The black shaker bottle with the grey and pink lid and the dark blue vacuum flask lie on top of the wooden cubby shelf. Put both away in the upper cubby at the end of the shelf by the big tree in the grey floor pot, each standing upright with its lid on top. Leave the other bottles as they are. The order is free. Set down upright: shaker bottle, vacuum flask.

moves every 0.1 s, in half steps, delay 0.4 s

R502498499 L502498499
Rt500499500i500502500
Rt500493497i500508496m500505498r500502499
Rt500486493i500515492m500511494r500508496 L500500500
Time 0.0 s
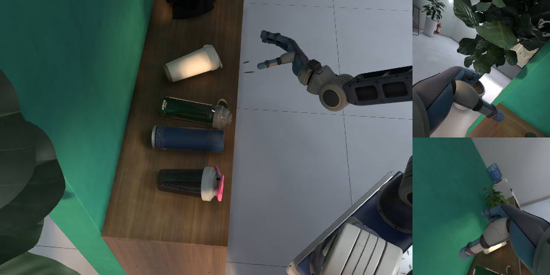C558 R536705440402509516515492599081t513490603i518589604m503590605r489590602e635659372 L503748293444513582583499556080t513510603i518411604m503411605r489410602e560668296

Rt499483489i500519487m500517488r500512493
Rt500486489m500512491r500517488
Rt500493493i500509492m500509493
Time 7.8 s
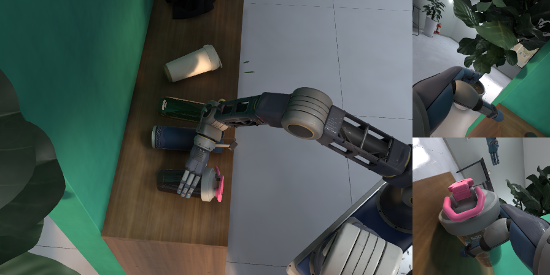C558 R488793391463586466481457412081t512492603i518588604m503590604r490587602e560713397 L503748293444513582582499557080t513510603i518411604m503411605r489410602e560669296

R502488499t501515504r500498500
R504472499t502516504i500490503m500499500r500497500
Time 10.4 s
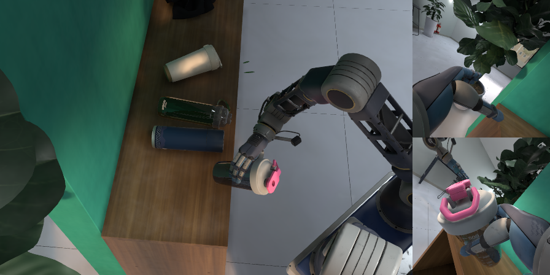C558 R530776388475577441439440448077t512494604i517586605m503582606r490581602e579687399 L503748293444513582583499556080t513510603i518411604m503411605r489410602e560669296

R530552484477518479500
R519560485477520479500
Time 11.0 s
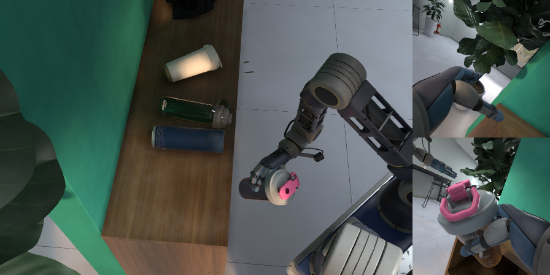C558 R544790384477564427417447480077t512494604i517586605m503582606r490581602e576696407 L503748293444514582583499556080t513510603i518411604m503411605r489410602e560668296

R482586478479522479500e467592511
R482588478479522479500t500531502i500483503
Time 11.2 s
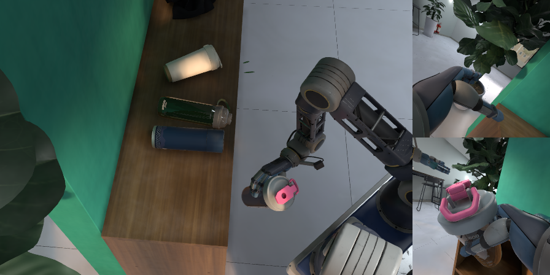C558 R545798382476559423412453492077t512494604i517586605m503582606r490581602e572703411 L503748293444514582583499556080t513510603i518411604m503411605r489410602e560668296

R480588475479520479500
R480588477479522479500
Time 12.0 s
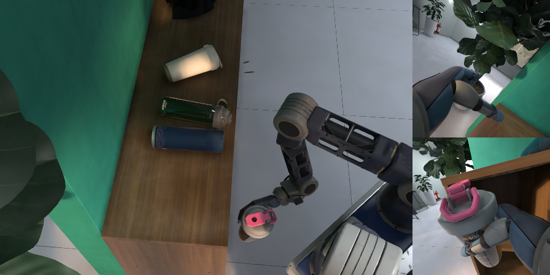C558 R536836372465542416406486532077t512494604i517586605m503582606r490581602e561743415 L503748293444514582582499557080t513510603i518411604m503411605r489410602e560668296

R501506498499502498500
R500498500
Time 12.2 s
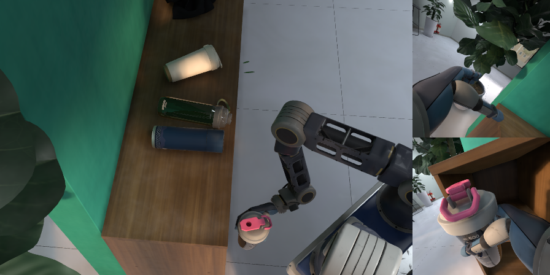C558 R534843370463539416408494538077t512494604i517586605m503582606r490581602e560750415 L503748293444514582582499557080t513510603i518411604m503411605r489410602e560668295

hold
hold
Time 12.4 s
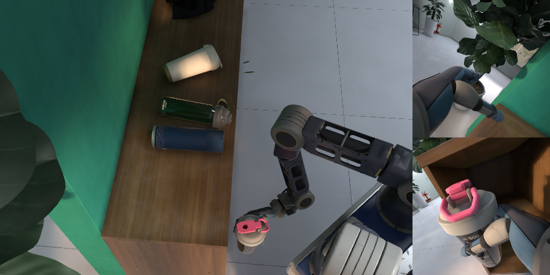C558 R533847369461538416409499541077t512494604i517586605m503582606r490581602e560755414 L503748293444514582583499556080t513510603i518411604m503411605r489410602e560668296

hold
R479494500
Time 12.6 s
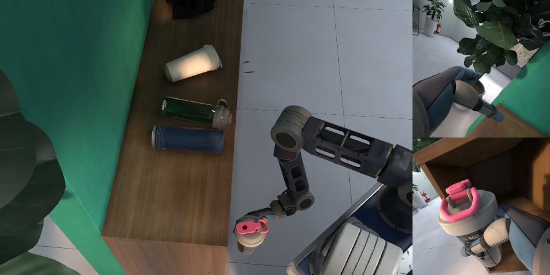C558 R533848369461538416409500542077t512494604i517586605m503582606r490581602e560756414 L503748293444514582582499557080t513510603i518411604m503411605r489410602e560668296

R453490503502502501500t501530502i500484503m500492501r500493501
R434492503
R425496505
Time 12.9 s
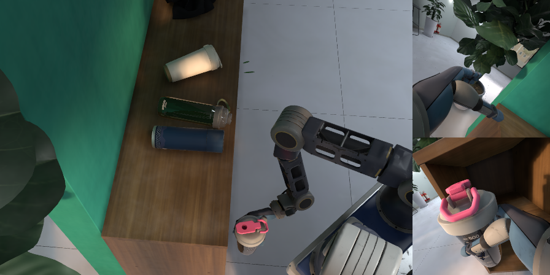C558 R533848369461538416409500542077t512494604i517586605m503582606r490581602e560756414 L503748293444514582582499556080t513510603i518411604m503411605r489410602e560668296

R419498507e488488478
R418498509
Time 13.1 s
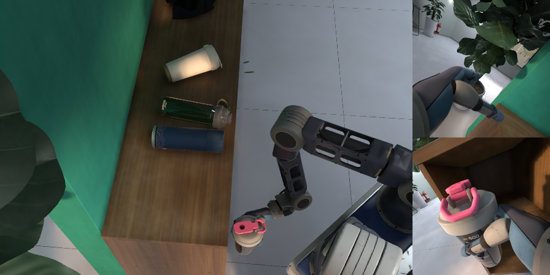C558 R530847369461538416409499542077t512494604i517586605m503582606r490581602e560755414 L503748293444514582582499557080t513510603i518411604m503411605r489410602e560668296

R425498507
R434498505
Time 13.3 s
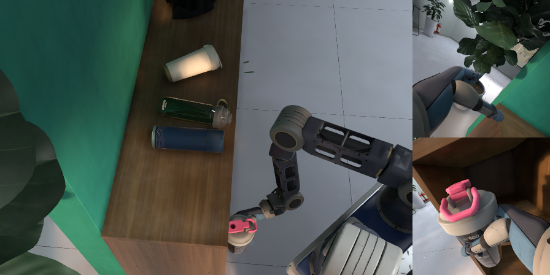C558 R522847369460538416409499542077t512494604i517586605m503582606r489581603e559753413 L503748293444514582582499556080t513510603i518411604m503411605r489410602e560668296

R444498504
R455500505
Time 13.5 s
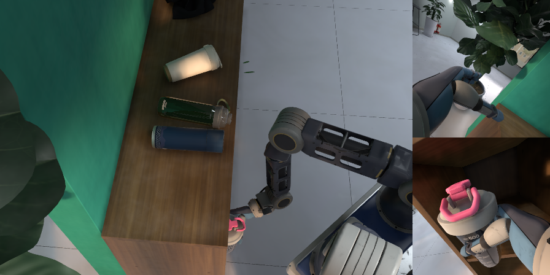C558 R513847370461538416409499542077t512494604i517586605m503582606r489581603e558753411 L503748293444514582582499557080t513510603i518411604m503411605r489410602e560668296

R470508503
R485514502
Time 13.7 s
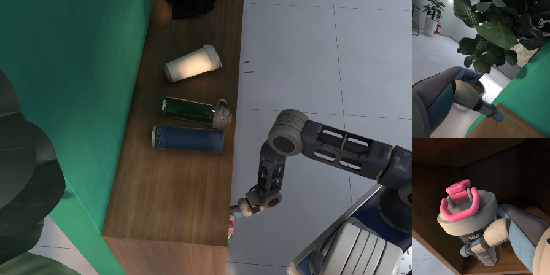C558 R505847371461538416409499542077t512494604i517586605m503582606r489581603e557753409 L503748293444514582582499556080t513510603i518411604m503411605r489410602e560669296

R494516500
R498514499
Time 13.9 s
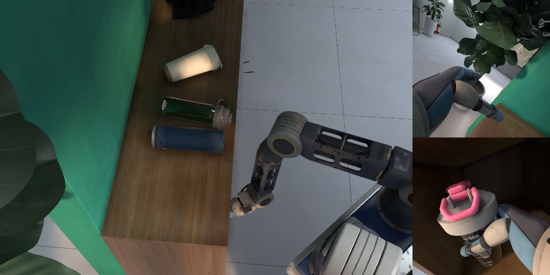C558 R499847372461538416409499542077t512494604i517586605m503582606r489581603e556753408 L503748293444514582582499557080t513510603i518411604m503411605r489410602e560668296

R502510499
R502506499
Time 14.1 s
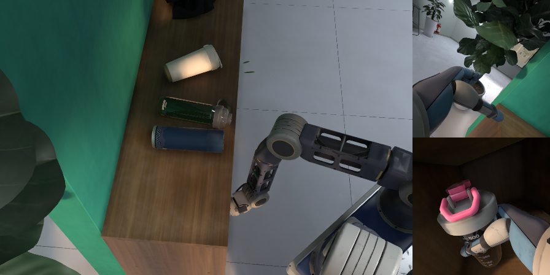C558 R496849372460538416409499542077t512494604i517586605m503582606r489581603e556755407 L503748293444514582582499557080t513510603i518411604m503411605r489410602e560668296

R500502500
hold
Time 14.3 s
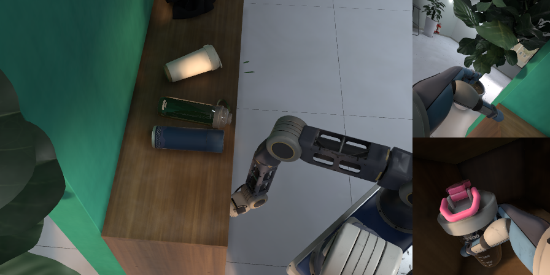C558 R495851372460538416410499543077t512494604i517586605m503582606r489581603e556757407 L503748293444514582582499557080t513510603i518411604m503411605r489410602e560669296

hold
R502502499t500522503i499489503m500494501r501495501
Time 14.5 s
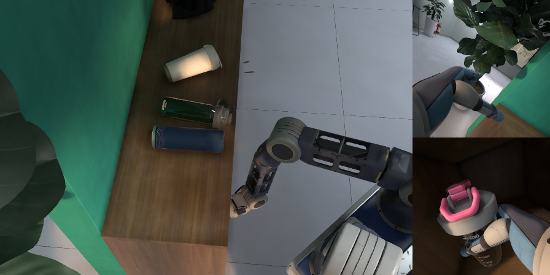C558 R495852372460538417410499543077t512494604i517586605m503582606r489581603e556758406 L503748293444514582582499557080t513510603i518411604m503411605r489410602e560669296

Rt500507501i500496501m500498500r500498500
Rt500499499i500500501m500501500r500501500
Rt499498499i500501500m500503500r500503500
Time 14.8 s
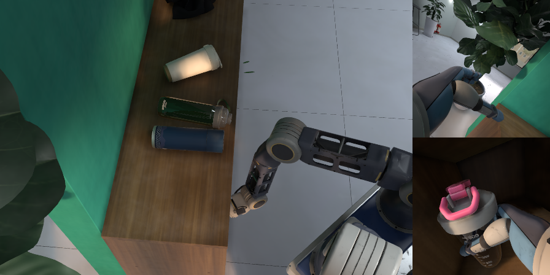C558 R495852372460538417410499543078t513494604i518587605m503582607r489580603e556759406 L503748293444514582583499556080t513510603i518411604m503411605r489410602e560668296

Rt499498499m500503500
Rr500502500
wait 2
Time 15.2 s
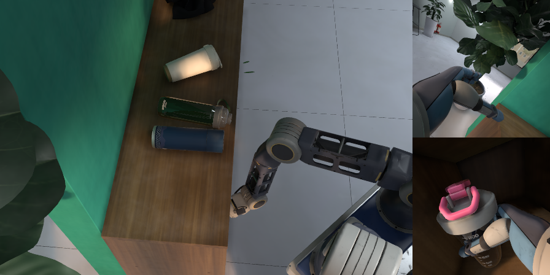C558 R495852372460538417410499543080t514492604i518588604m503582607r490581603e556759406 L503748293444514582583499556080t513510603i518411604m503411605r489410602e560669296

hold
hold
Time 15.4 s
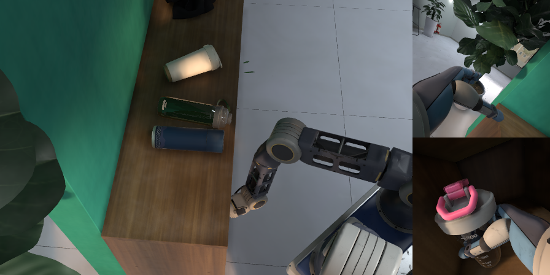C558 R495852372460538417410499543081t513490603i518590604m503584607r490583603e556759406 L503748293444514582583499556080t513510603i518411604m503411605r489410602e560669296

R511496524t500501500i500501499m500502500r500502500
R525494547t501500500i500505498m500508497r500508499e510488522
R539490558502498501500t500497499i500507496m500508497r500510497
R548486554506494502500t500496499i500505497
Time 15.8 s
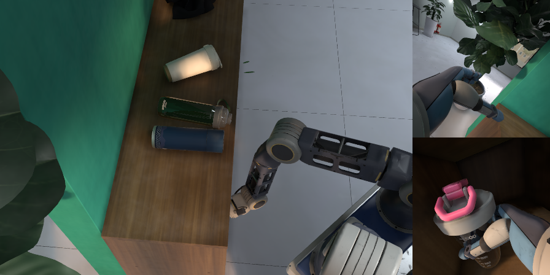C558 R495852372460538417410499543081t513490603i518589604m503585607r490583603e556759406 L503748293444514582583499556080t513510603i518411604m503411605r489410602e560669296

R568482537515486507500t500496499m500503499r500504498
R585474517522480511500
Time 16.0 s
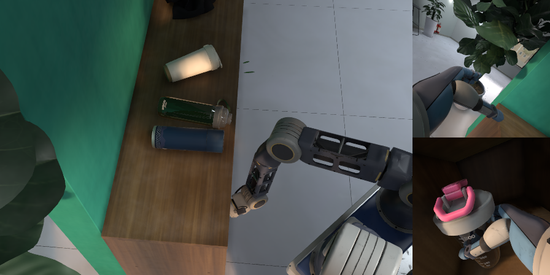C558 R496852374460538417410499543081t513490603i518589604m503585607r490584603e557759408 L503748293444513582583499556080t513510603i518411604m503411605r489410602e560669296

R590470506526478512500
R587468503528476512500
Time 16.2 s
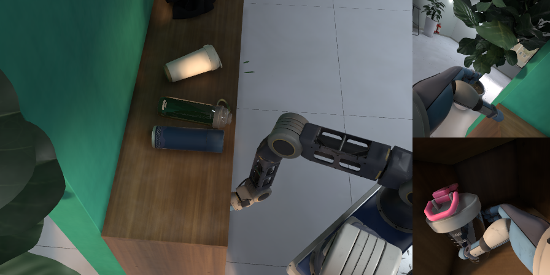C558 R500851380461539417409499542081t513489602i518592603m503591604r490590602e558757411 L503748293444513582583499556080t513510603i518411604m503411605r489410602e560668295

R577464507528476512500e501456498
R566456511526476512500
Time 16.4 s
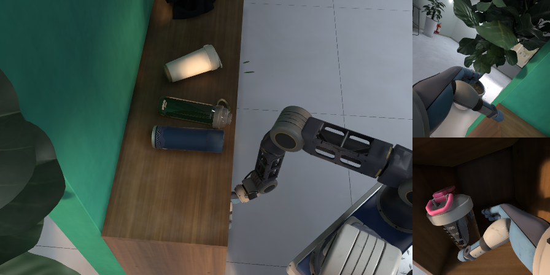C558 R507850385464542417407495538081t513487602i518592603m503593604r489594600e560754414 L503748293444513582582499557080t513510603i518411604m503411605r489410602e560668295

R551448519526474512500
R536442527525474514500
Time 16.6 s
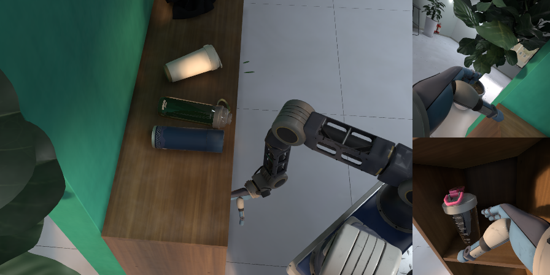C558 R517847385468549419405488529081t513486601i518591603m503594603r489594600e560749416 L503748293444513582582499556080t513510603i518411604m503411605r489410602e560668295

R526438531525474514500
R524436532526474512500
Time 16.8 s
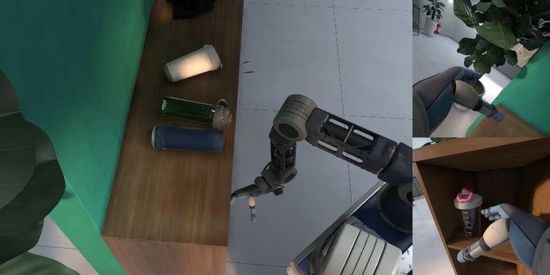C558 R526843386473556422404480519081t513486601i518591603m503594603r489594600e561744416 L503748293444513582582499556080t513510603i518411604m503411605r489410602e560668295

R523434534524474511500e513432485
R523434534523476513500e513434483
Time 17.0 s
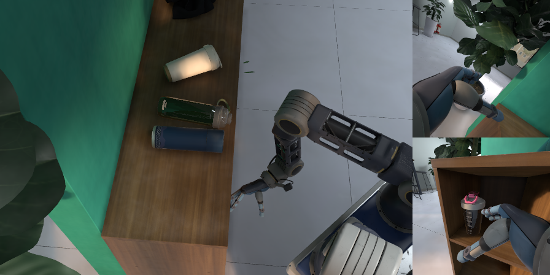C558 R532838389477563425404475508081t513486601i518591603m503594603r489594600e561738416 L503748293444513582583499556080t513510603i518411604m503411605r489410602e560668296

R524434532525476514500
R524436532526474512500
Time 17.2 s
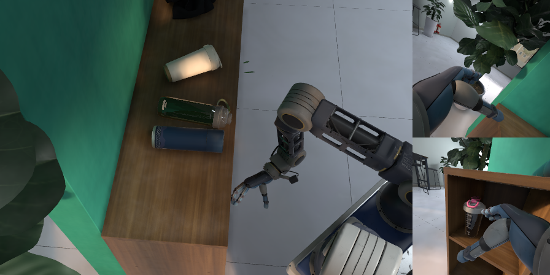C558 R535832392481569430405469496081t513486601i518591603m503594603r489594600e562730415 L503748293444513582583499556080t513510603i518411604m503411605r489410602e560668296

R523436534526474512500
R521436534526476512500
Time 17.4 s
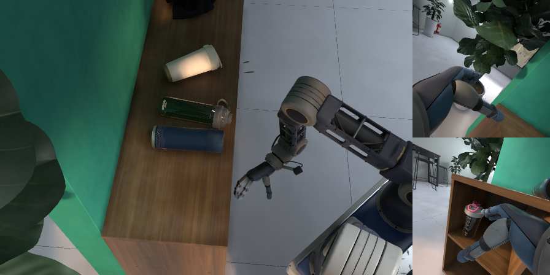C558 R538825396484574435407466484081t513486601i518591603m503594603r489594600e564723414 L503748293444513582582499557080t513510603i518411604m503411605r489410602e560669296

R516438530526476512500
R510442528525474514500
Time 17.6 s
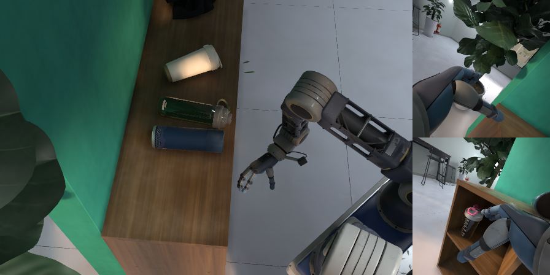C558 R540818400486580441411464472081t513486601i518591603m503594603r489594600e566715412 L503748293444513582583499556080t513510603i518411604m503411605r489410602e560668296

R502446528525474514500
R494450525526476512500e517462472
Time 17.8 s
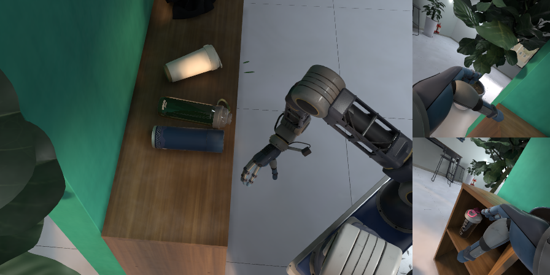C558 R543811404488584448416463460081t513486601i518591603m503594603r489594600e569708410 L503748293444513582582499556080t513510603i518411604m503411605r489410602e560668295

R487452523528478512500e514466469
R479456521528478512500
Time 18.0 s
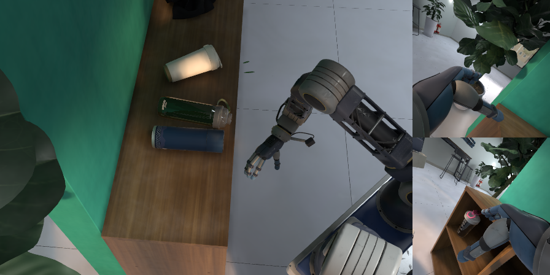C558 R545805408488589455422464449081t513486601i518591603m503594603r489594600e572701408 L503748293444513582582499557080t513510603i518411604m503411605r489410602e560668295

R471460520528476512500
R463464518527476514500
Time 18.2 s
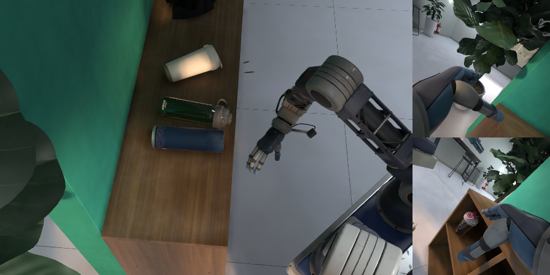C558 R545799411487592463429465438081t513486601i518591603m503594603r489594600e575696406 L503748293444513582582499557080t513510603i518411604m503411605r489410602e560668296

R454468515527478514500
R446470513527478514500
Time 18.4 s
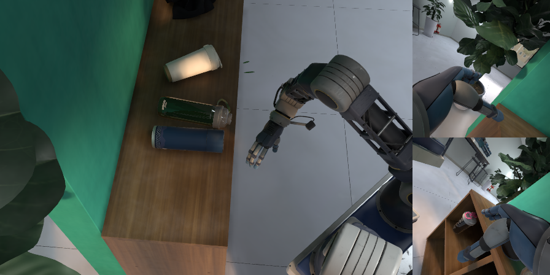C558 R543794414486595471437469429081t513486601i518591603m503594603r489594600e576692402 L503748293444513582582499557080t513510603i518411604m503411605r489410602e560668296

R440476511528478512500
R433480509528478512500
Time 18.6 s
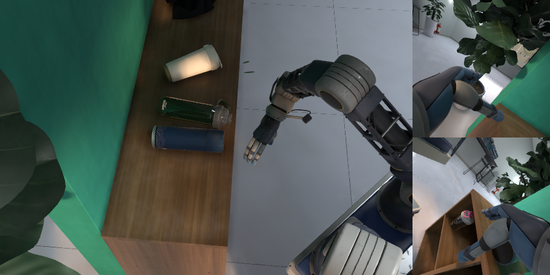C558 R540790417483597480445474421081t513486601i518591603m503594603r489594600e577690400 L503748293444514582582499556080t513510603i518411604m503411605r489410602e560668296

R427482507527480514500
R425482507529480515500
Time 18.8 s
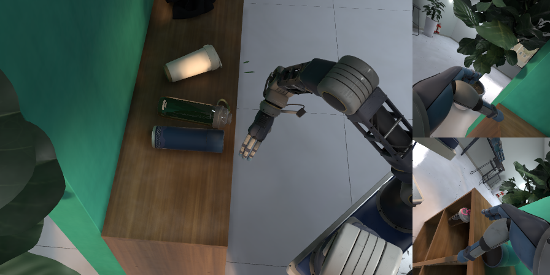C558 R535786419479597488453480414081t513486601i518591603m503594603r489594600e578688397 L503748293444514582582499557080t513510603i518411604m503411605r489410602e560668296

R424484509529480515500
R424484509527480514500
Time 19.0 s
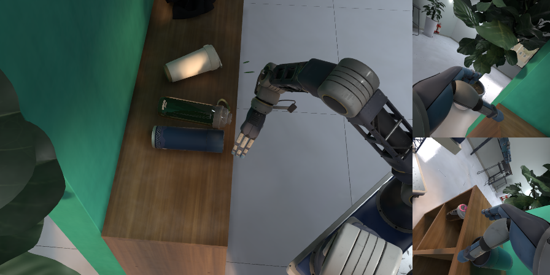C558 R528784421475597497462487409081t513486601i518591603m503594603r489594600e577688395 L503748293444514582582499557080t513510603i518411604m503411605r489410602e560668296

R429486508525480514500
R438486506523482513500
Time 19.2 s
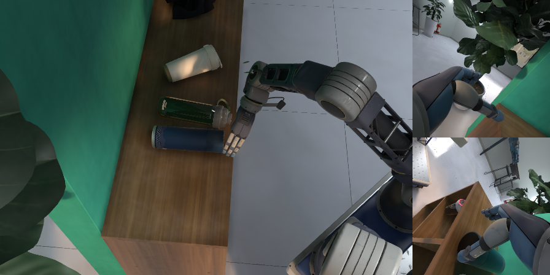C558 R520782422471595504470495405081t513486601i518591603m503594603r489594600e575689393 L503748293444514582582499557080t513510603i518411604m503411605r489410602e560668296

R450488506520486510500
R463490504514490508500
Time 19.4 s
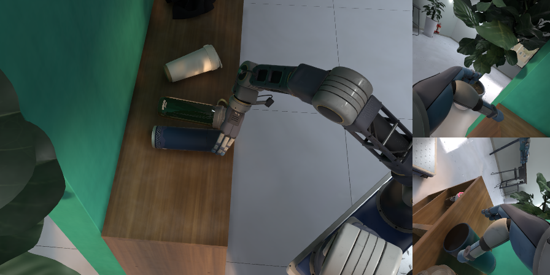C558 R511780423465593512477504403081t513486601i518591603m503594603r489594600e573690391 L503748293444514582582499557080t513510603i518411604m503411605r489410602e560668296

R479494500
R494498500
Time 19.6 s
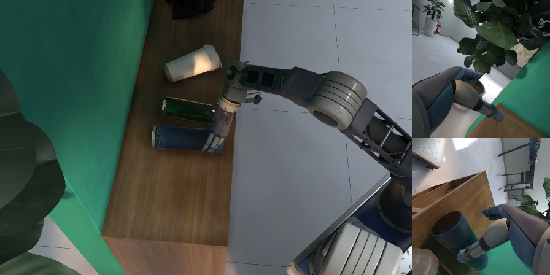C558 R503779424459590518485513402081t513486601i518591603m503594603r489594600e571693390 L503748293444514582582499557080t513510603i518411604m503411605r489410602e560668296

R502498501502500501500
hold
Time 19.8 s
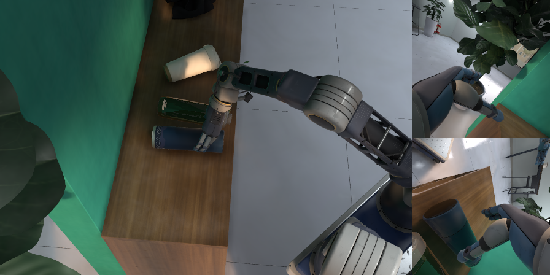C558 R497778425455586522489520403081t513486601i518591603m503594603r489594600e569694390 L503748293444514582582499556080t513510603i518411604m503411605r489410602e560668296

R502498499500500500500
R500502500
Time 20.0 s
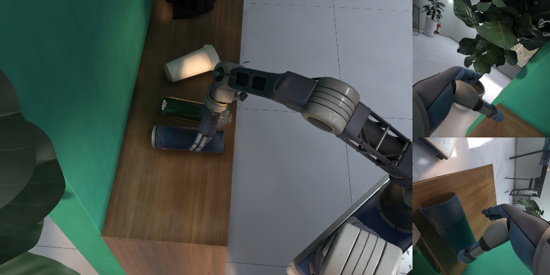C558 R494777425453585524491522403081t513486601i518591603m503594603r489594600e569695389 L503748293444514582582499557080t513510603i518411604m503411605r489410602e560668296

R490520505
R480540511
